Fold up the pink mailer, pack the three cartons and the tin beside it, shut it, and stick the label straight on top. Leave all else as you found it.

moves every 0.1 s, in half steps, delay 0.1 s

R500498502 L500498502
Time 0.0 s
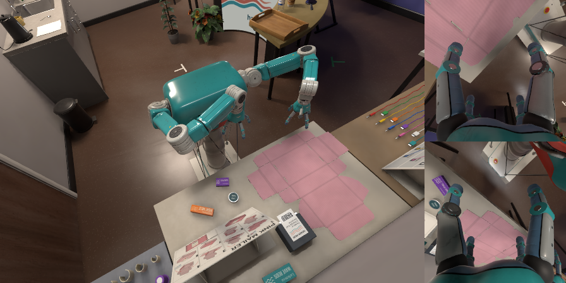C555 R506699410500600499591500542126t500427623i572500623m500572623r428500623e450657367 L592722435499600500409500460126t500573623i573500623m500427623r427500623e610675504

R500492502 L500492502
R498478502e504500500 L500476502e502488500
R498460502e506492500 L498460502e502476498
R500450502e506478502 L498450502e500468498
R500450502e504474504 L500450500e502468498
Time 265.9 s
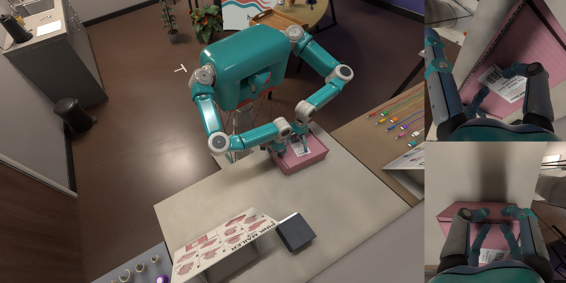C555 R555734390501600499534500594030t500479623i522500623m500522623r478500623e485679372 L585732409501600497597500525034t500524611i597500608m500476611r404500608e639678459

L496502498
L496504498
L496506498
Rr483500505 L498508500
Rm500498499 L500510500
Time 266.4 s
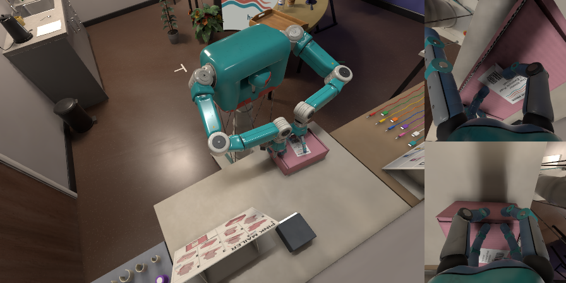C555 R555734390501600499534500594030t500479623i522500623m500522623r478500623e485679372 L584734409501600497597500525034t500524611i597500608m500476611r404500608e638679459

L502510500
hold
hold
hold
Lt500494500m500505500
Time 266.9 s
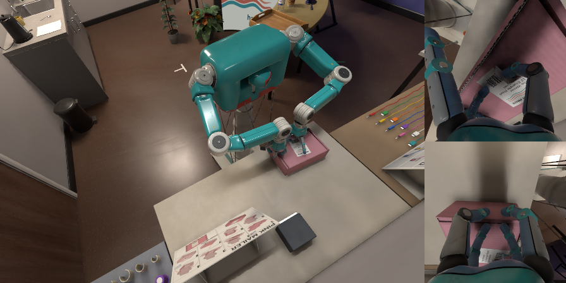C555 R555734390501600499534500594030t500479623i522500623m500522623r478500623e485679372 L585736409501600497597500525034t500524611i597500608m500476611r404500608e637680459

hold
L502498500m500505500
Lt500496500m500505500
Lm500505500
Lt500497500m500505500
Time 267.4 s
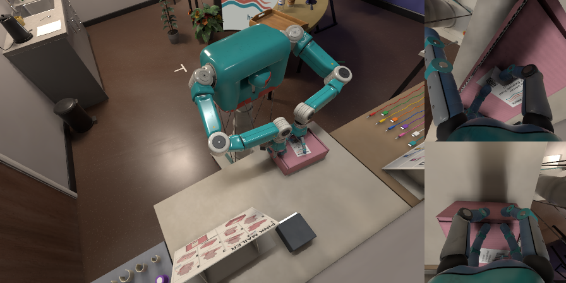C555 R555734390501600499534500594030t500479623i522500623m500522623r478500623e485679372 L585735409501600497597500525022t500517611i597500608m500482611r404500608e638679459

Rm500499500 L500500500t500496500m500505500
Rr483500506 Lt500496500m500505500
Lt500496500m500505500
Lt500495500m500506500
Rr482500505 Lt500495500m500506500
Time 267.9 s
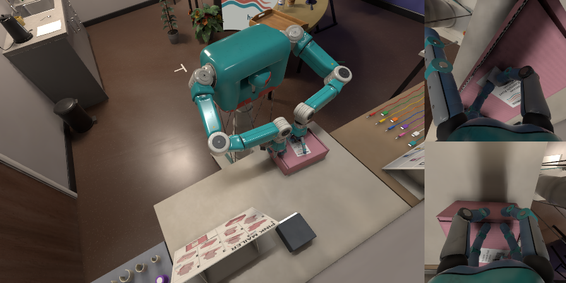C555 R555734390502600499534500594029t500479623i522500623m500521623r479500624e485679372 L585736409501600497597500525009t500512611i597500608m500489612r404500608e638680459

Rm500501500 Lt500495500m500506500
Lt500499499m500502498
Lt500494494i498500501m500511490r501500501
Lt500488489i496500504m500519481r503500503
Li495500504r504500504
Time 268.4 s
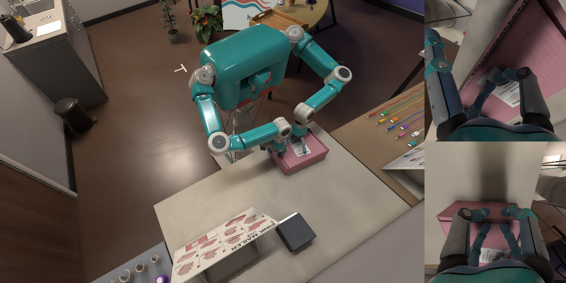C555 R555734390502600499534501594030t500479623i522500623m500522623r479500624e485679372 L585736409501600497597499525004t500510611i595500609m500492611r404500608e637679459

Li495500504m500517486r505500504
L496500500t500488491i495500504r505500504
Rr481500504 L498500500t500487490i495500504m500516487r505500504
L498500500i494500504m500516486r505500504
L498500500t500486489i494500504r506500504
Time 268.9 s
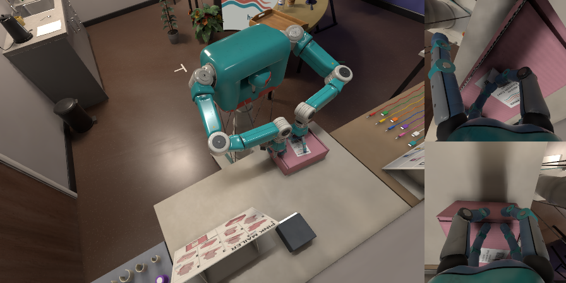C555 R555734390501600499534501594030t500479623i522500623m500522623r478500623e485679372 L586735409502600497597499525000t500509610i589500615m500496609r410500614e638679460

L500500502
L500502502t500485487i495500503r506500504
L498502502i495500503m500513488r506500503
L500500502
L500500502
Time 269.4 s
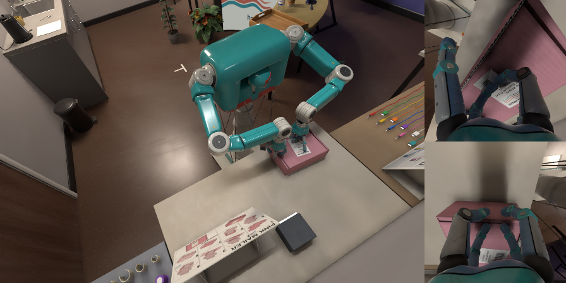C555 R555734390501600499534500594030t500479623i522500623m500522623r478500623e485679372 L587735410502600497597499525000t500508610i581500620m500498607r419500619e639679460

L500500502i498500501m500513490r505500502
hold
hold
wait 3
L498498502t500486486i499500500m500512491
L496496500
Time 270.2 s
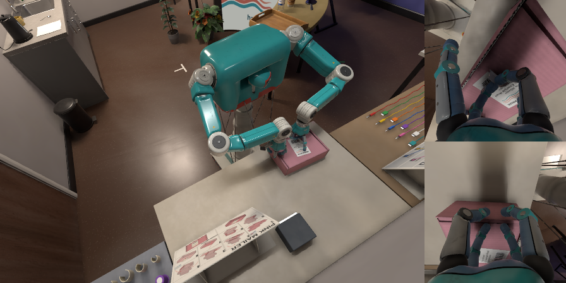C555 R555734390501600499534500594030t500479623i522500623m500522623r478500623e485679372 L588735410501600497597499525000t500508610i579500621m500498608r425500622e640679461

L496492498t500484485i498500500m500514490
L494490496i498500501
L494488494
L494486494t500483483m500515489
Rr481500505 L495486492
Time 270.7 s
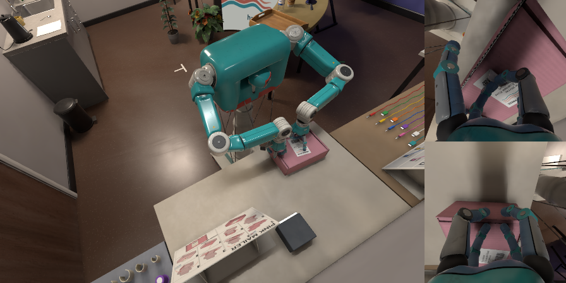C555 R555734390501600499534501594030t500479623i522500623m500522623r478500623e485679372 L588734409501600498597499525000t500507611i576500622m500498609r425500622e639678460

L495488492
L496490494
L496490494
hold
Rm500500501
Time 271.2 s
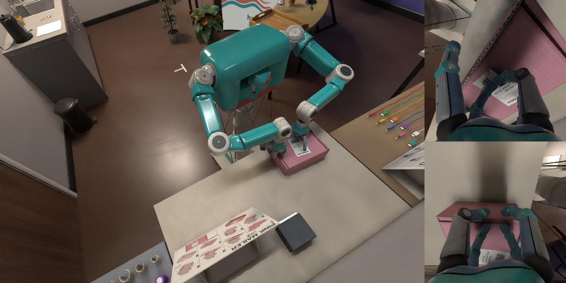C555 R555734390501600499534501594030t500479623i522500623m500522623r479500623e485679372 L587733409502600498597499525000t500507612i576500622m500498610r425500622e639678460

Rr480500506 Lt500483481m500515487
L496492494
L497490492
L497488490
L497486488
L497488488
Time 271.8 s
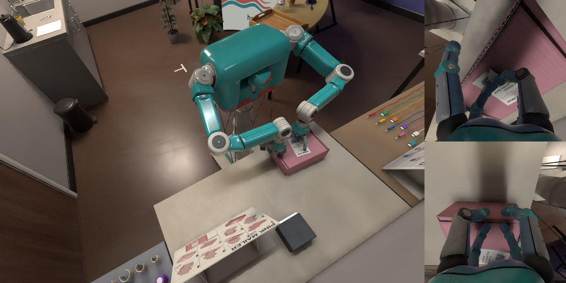C555 R555734390501600499534501594030t500479623i522500623m500521623r479500623e485679372 L587732409502600498597499525000t500507611i576500622m500498610r425500622e639677459

Rr479500505 L497488490
L497488490
L497488490
Rm500501500 L497488490
L499490490
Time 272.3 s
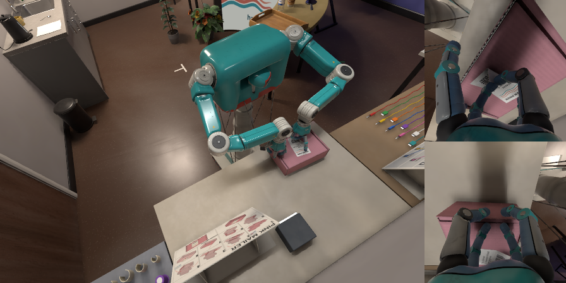C555 R555734389501600499534501594029t500479623i522500623m500521623r479500623e485679372 L588731407502600498597499525000t500507611i576500622m500497611r425500622e639677459

Rr478500505
L497492492
hold
Rm500501500
Rr477500505
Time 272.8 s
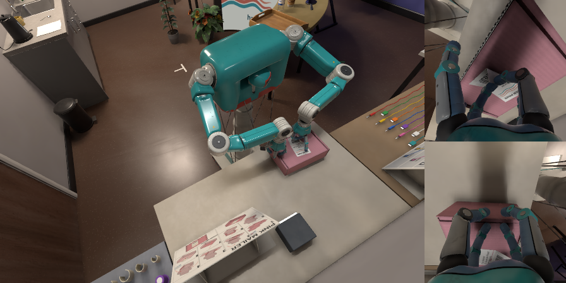C555 R555734389501600499534501594030t500479623i522500623m500521623r479500623e485679372 L588731407502600498597499525000t500506611i576500622m500497611r425500622e638676458

L497492492
R500518506 L495490490
R500520506r476500505 L495488488
R500520506 L495488488
L495488488
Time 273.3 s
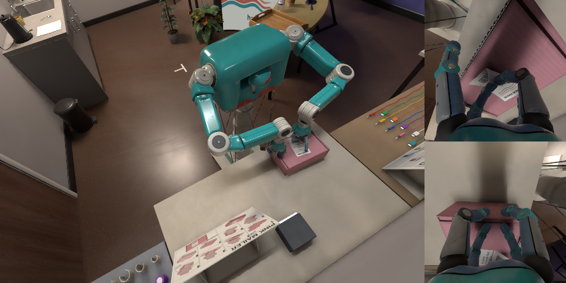C555 R555734389501600499534501594030t500479623i522500623m500522623r480500623e485679372 L588730406502600498597499525000t500506611i576500622m500497612r425500622e638676458

R500520506r475500505 L493488487m500516484
Rm500501501 L493486485
Rr474500505 L495486486
L495488486
R502520506 L495488488
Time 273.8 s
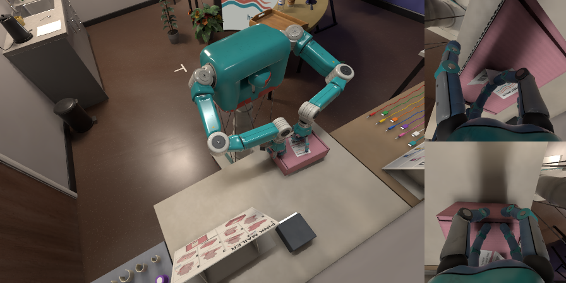C555 R555734389501600499534501594029t500479623i522500623m500521622r479500622e484679372 L588729404502600498597499525000t500506610i576500622m500497612r425500622e637675457

Rr474500506
Lt500485484m500518483
Rm500503502r473500506
hold
hold
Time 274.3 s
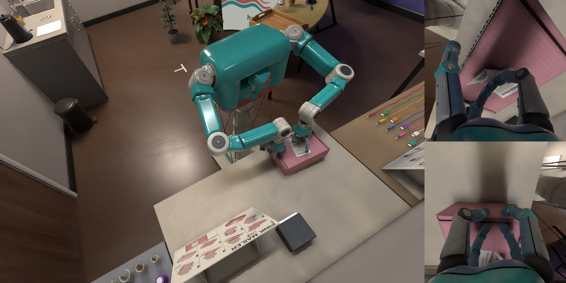C555 R555734389501600499534501594029t500479623i522500623m500521622r479500622e484679372 L588728403502600498597499525000t500506610i576500622m500496612r425500622e637675456

Rm500504502 L498496496
L500500498
Rm500504503 L500504500
L500504502
Rm500505503 L500506502
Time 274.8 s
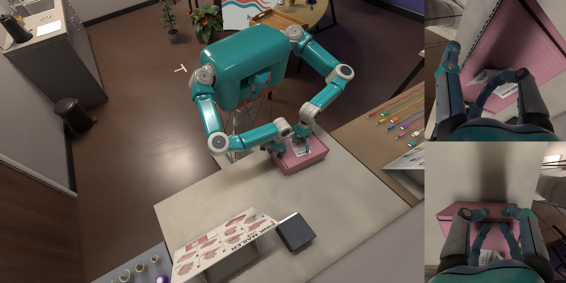C555 R555734390502600499534500594029t500479623i522500623m500521623r479500622e485679372 L588730404502600498597499525000t500506610i576500622m500496612r425500622e637675457

R496518500m500505502 L498508502t500485485m500519481
R496512500 L498504500
R496504500
R496494500r476500505
R500486500m500501500r478500504
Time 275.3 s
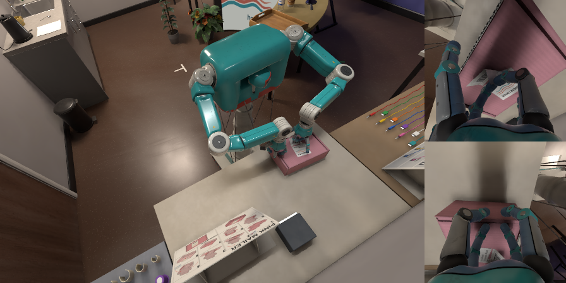C555 R555734390501600499533500594032t500479623i522500623m500524625r475500624e485679372 L589731404501600497597499525000t500506610i576500622m500496612r425500622e638676458

R500490500m500498498r488500501
R500492502m500497498r507500499
Rr519500496
Rr520500496
Rm500499500r515500496
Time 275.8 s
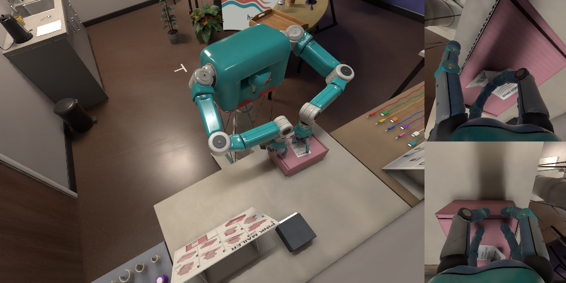C555 R555732390500600500533500594031t500479623i522500623m500523623r463500627e485678372 L589731404501600497597500525000t500505610i576500622m500496612r425500622e638676458

hold
L498496502
Lt500486487m500519481
L498496502
hold
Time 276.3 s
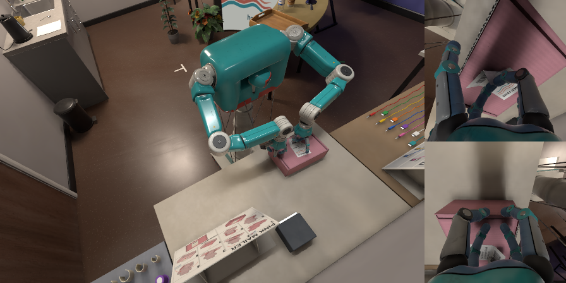C555 R555732390500600500533500594030t500479623i522500623m500522623r478500623e485678372 L589731404501600497597500525000t500505610i576500622m500496612r425500622e638676458

hold
hold
hold
R506484498507500488500t500505500i495500500m500495500r505500500 Lt500487487m500519480
R516472497512500475500
R526476504512500471500t500505500m500495500r505500500
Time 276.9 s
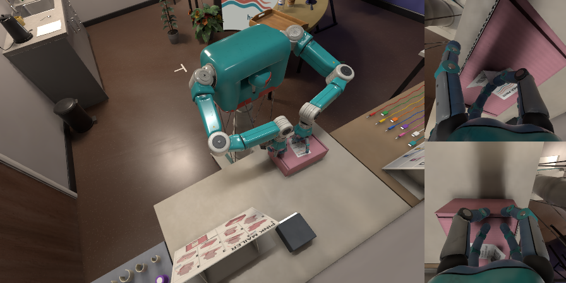C555 R556731390503600502533497594028t500479623i521500623m500521623r479500623e484678372 L589731404501600497597500525000t500505610i576500622m500496612r425500622e638676458

R537488513512500471500t500504500i495500500m500495500r505500500
R545498517512500471500t500502499i497500499m500496499r504500499
R545504517514500471500t500506497i492500496m500491496r509500496
R537510513514500469500t500502499i498500499m500498499r502500499
R527514510512500471500t500504499i495500498m500495498r506500498 Lt500487488m500520479
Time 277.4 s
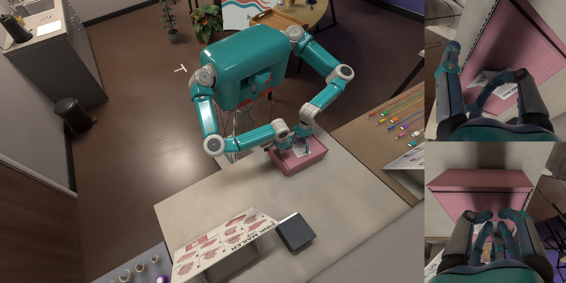C555 R567728393530594514529477593014t500486622i514500622m500513622r486500622e480683373 L589731404501600497597500525000t500505610i576500622m500496612r425500622e638676458

R514516507507500482500t500505498i492500497m500492496r508500496
R506516506t500507497i490500496m500490495r510500495
R504516504t500496502i504500503m500505503r495500503 L500498502
R502514502
R500508502m500506503r494500503
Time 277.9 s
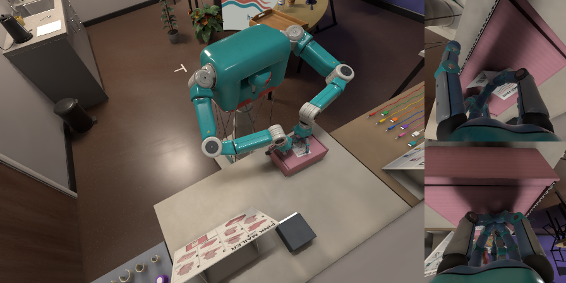C555 R571733394543588520525468591004t500491621i508500620m500508620r492500620e477690376 L589731404501600497597500525000t500505610i576500622m500496612r425500622e638676458

hold
Rt500495502
Rt500494503i504500502
Ri505500502
R500508504t500493504
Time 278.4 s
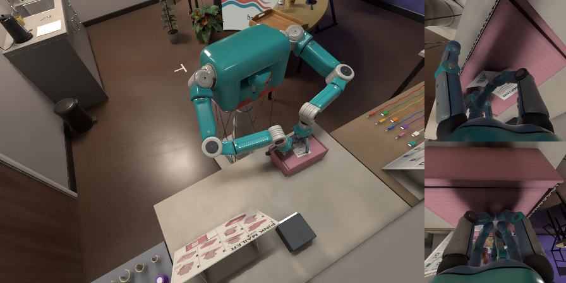C555 R572733394543588520525468591011t500490621i511500622m500514623r486500623e477690376 L588731404501600497597500525000t500505610i576500622m500496612r425500622e638676458

R502512504t500492504i506500503 Lt500488489m500520478
R502516504t500491504 L500496500
R504518504t500490505i507500503 L500494498
L498490496
Rt500489506i508500504 L496490494
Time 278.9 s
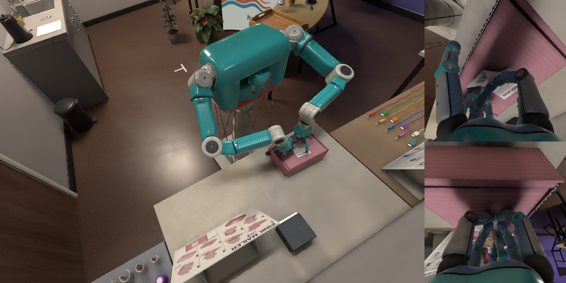C555 R572734395543588519525468591011t500490621i511500622m500514623r486500623e477690376 L588730404501600497597499525000t500505610i576500622m500496612r425500622e638676458

Rt500488506i509500504 L497488492
Rt500487506 L497488492
Rt500486506i510500505 L497488490
R502520504t500485506 L497488490
Rt500484506i511500505 L497488490
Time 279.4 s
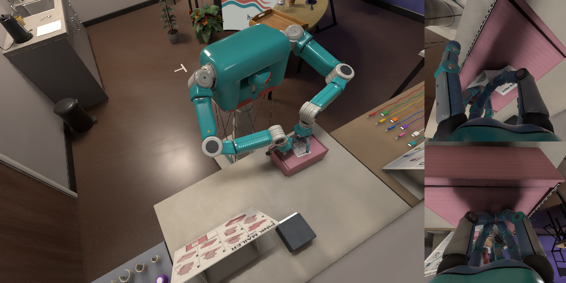C555 R572733395543588519525468591010t500490621i511500622m500514623r486500623e478690376 L588728403502600498597499525000t500506610i576500622m500496612r425500622e637675457

Rt500483506 L497490490m500520477
Rt500483507i512500505 L497492492
Rt500482507
Rt500481507i513500506
hold
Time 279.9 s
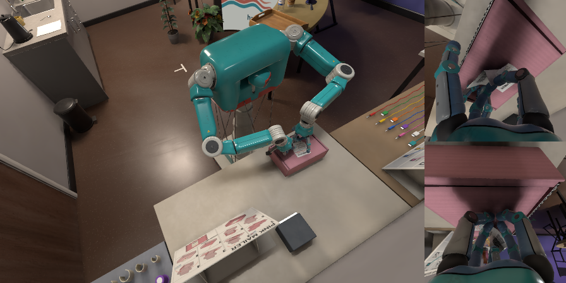C555 R572733395543588519525468591011t500490621i511500622m500514623r486500623e478690376 L588726402502600498597499524000t500506610i576500622m500496612r425500622e637674456

Rt500481507i514500506 L496498496498500502500
Rt500480507 L498494494496500506500
Ri515500506 L503492492493498512500
Ri516500506 L507490492493498516500
L507488492493500518500
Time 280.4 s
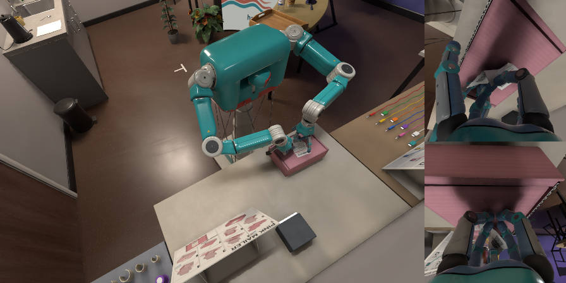C555 R572733395543588519525468591012t500489622i511500622m500514623r486500623e478690376 L589725401497600495597505525000t500506610i576500622m500496611r425500622e638674457

Rt500480507i517500506 L507488492491500519500t500488491m500520477
L508488495491500519500
Ri518500506 L512490497493500518500
L512488495493500516500
Rt500480507i519500506 L510488495493500516500
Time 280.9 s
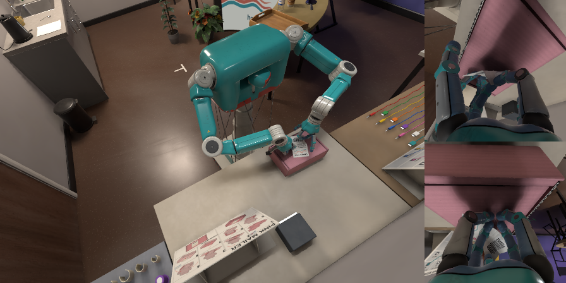C555 R572733395543588519525468591012t500489622i511500623m500514623r487500623e478690376 L590722400480597487595522524000t500506610i576500622m500496611r425500622e644676464

L508488495493500514500
Rt500479507 L508486495495500512500
Ri520500505 L506486494497500508500
hold
L504498498500500502500
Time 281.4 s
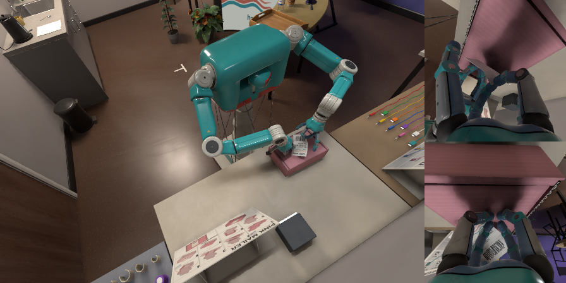C555 R572733395543588519525468591012t500488622i513500623m500514623r487500623e478690376 L592719398471594483592533523000t500506610i576500622m500496611r425500622e646677468

R500522502i520500506
Lm500520476
L500498500
hold
R498514500t500480506
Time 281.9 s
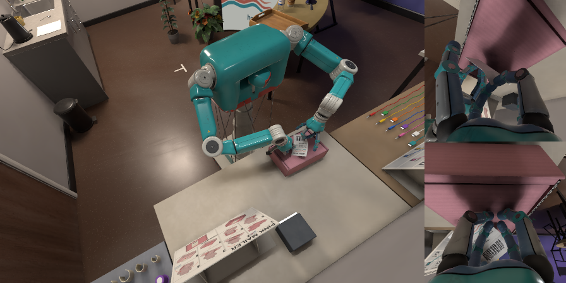C555 R572733395543588519525468591013t500488622i514500623m500514623r487500623e478690376 L592719399470594483592533522000t500506610i576500622m500496611r425500622e647677468

R496500500
R488488495
R475478488i514500504
R461474479t500493502i507500502
R450472472t500506499i492500498
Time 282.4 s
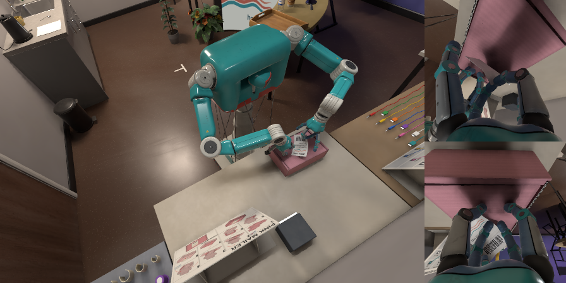C555 R569729393543588519525468591031t500470628i531500628m500514623r487500623e476688375 L592719398470594483592534522000t500506610i576500622m500496611r425500622e647677468

R446476466t500515496i485500495 L500498504498494502500
R455482463t500515496i485500495 L497496508498482506500
R470490474t500510496i490500496 L495496512497472508500
R487494489 L495496514495470510500m500521475
L495496514495470510500
